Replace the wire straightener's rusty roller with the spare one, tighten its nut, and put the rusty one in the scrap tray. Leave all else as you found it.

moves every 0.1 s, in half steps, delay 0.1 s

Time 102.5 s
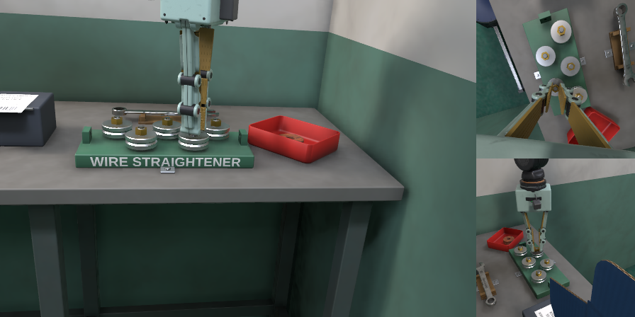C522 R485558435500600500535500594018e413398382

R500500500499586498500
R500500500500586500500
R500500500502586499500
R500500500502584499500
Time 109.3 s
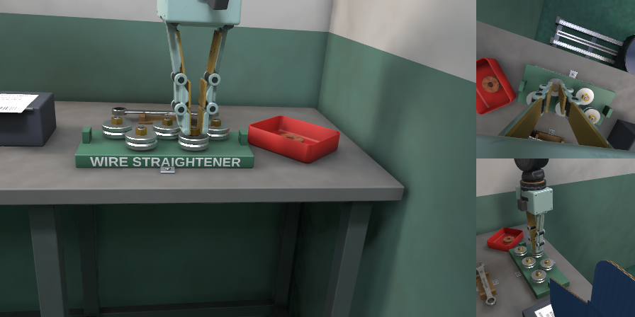C522 R485558435500600500403500475018e413398382

R500500500500586500500
R500500500500586500500
R500500500500586500500
R500500500500586500500
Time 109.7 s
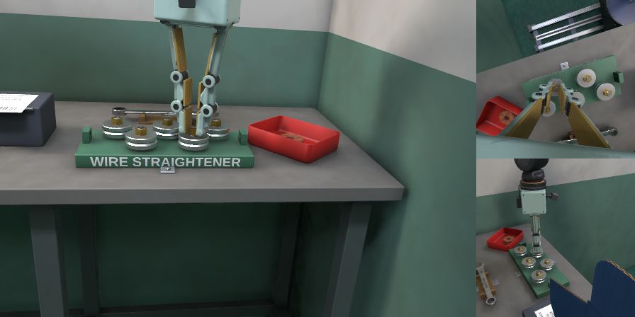C522 R485558435500600500406500535018e413398382

R500500500500586500500
R500500500500586500500
R500500500500586500500
R500500500500586500500
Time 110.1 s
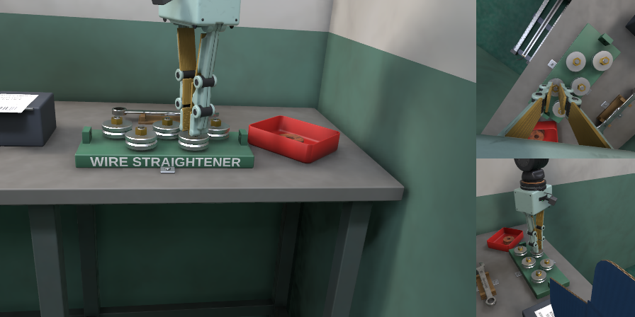C522 R485558435500600500444500583018e413398382

R500500500500586500500
R500500500500586500500
R500500500500586500500
R500500500500586500500
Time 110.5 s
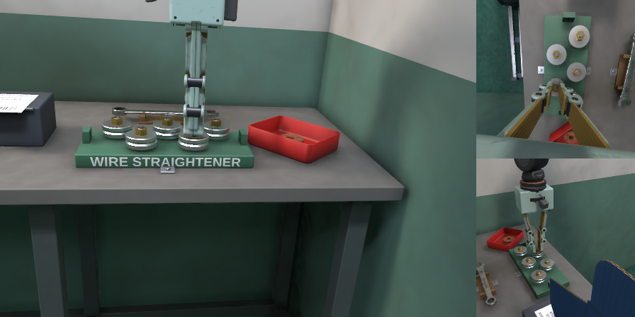C522 R485558435500600500503500600018e413398382

R500500500500586500500
R500500500500586500500
R500500500500586500500
R500500500500586500500
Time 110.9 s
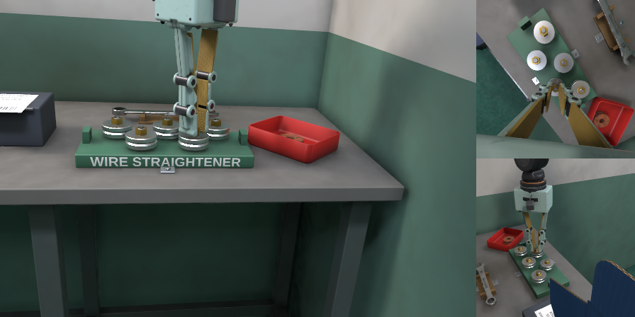C522 R485558435500600500560500580018e413398382

R500500500500586500500
R500500500500586500500
R500500500500586500500
R500500500500586500500
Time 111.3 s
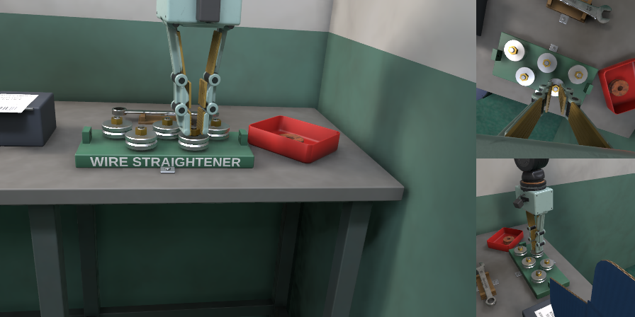C522 R485558435500600500596500530018e413398382

R500500500500586500500
R500500500500586500500
R500500500500586500500
R500500500500572500500
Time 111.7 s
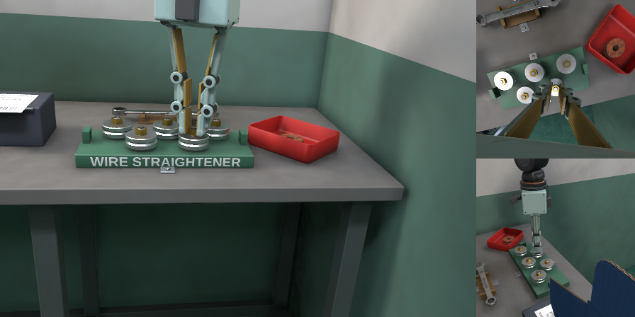C522 R485558435500600500595500468018e413398382

R500500500500540500500
hold
R500500500500502500500
hold
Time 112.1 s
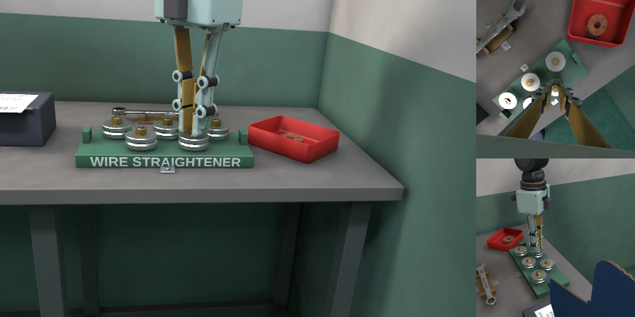C522 R485558435500600500579500439018e413398382

hold
R500500500500500500510
R500500500500500500509
hold
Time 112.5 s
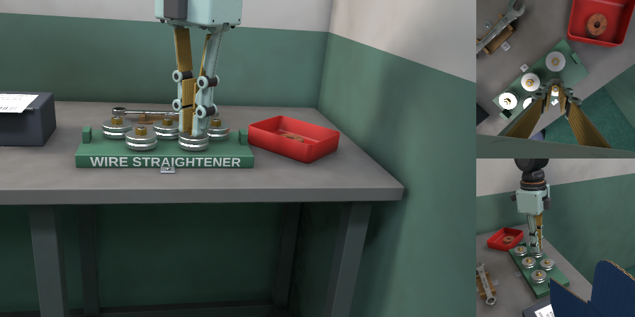C522 R485558435500600500579500439018e413398382

hold
R500500500500486500500
R500500500500454500500
R500500500500426500500
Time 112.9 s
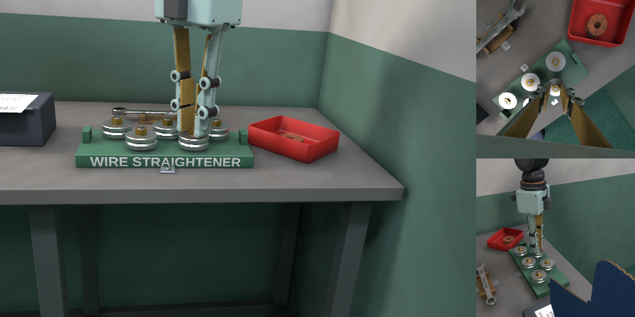C522 R485558435500600500581500441027e413398382

R500500500500416500500
R500500500500414500500
R500500500500414500500
R500500500500414500500
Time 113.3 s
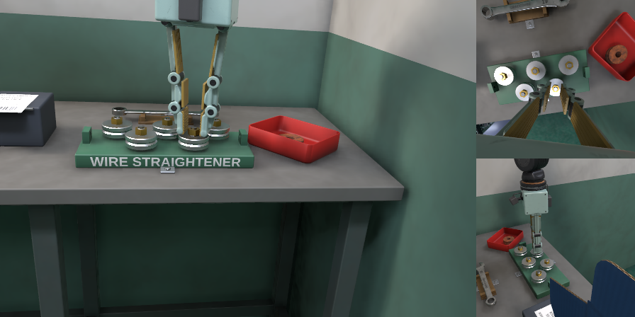C522 R485558435500600500600500494027e413398382

R500500500500414500500
R500500500500414500500
R500500500500414500500
R500500500500414500500
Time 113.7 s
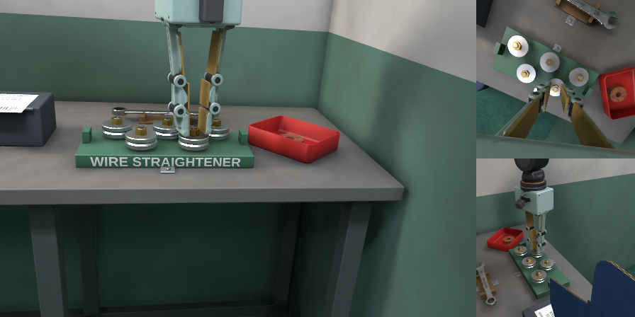C522 R485558435500600500585500553027e413398382

R500500500500414500500
R500500500500414500500
R500500500500414500500
R500500500500416500500
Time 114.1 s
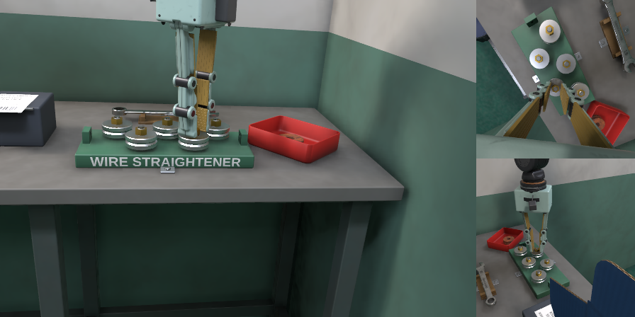C522 R485558435500600500538500592027e413398382

R500500500500416500500
R500500500500414500500
R500500500500414500500
R500500500500414500500
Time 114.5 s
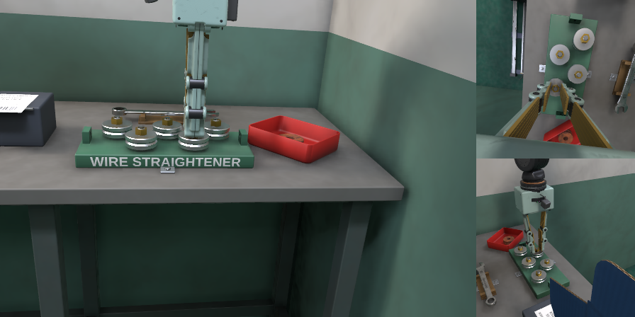C522 R485558435500600500478500598027e413398382

R500500500500414500500
R500500500500414500500
R500500500499414498500
R500500500499414498500
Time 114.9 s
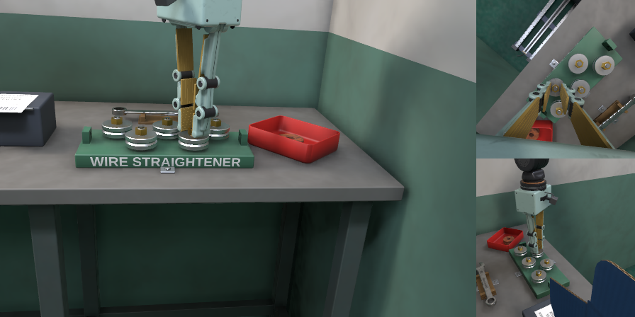C522 R485558435500600500425500566027e413398382

R500500500500414500500
R500500500500414500500
R500500500500414500500
R500500500500414500500
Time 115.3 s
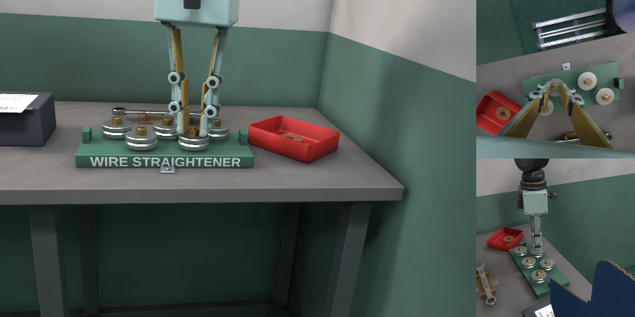C522 R485558435500600500401500510027e413398382

R500500500500414500500
R500500500500416500500
R500500500500414500500
R500500500500414500500
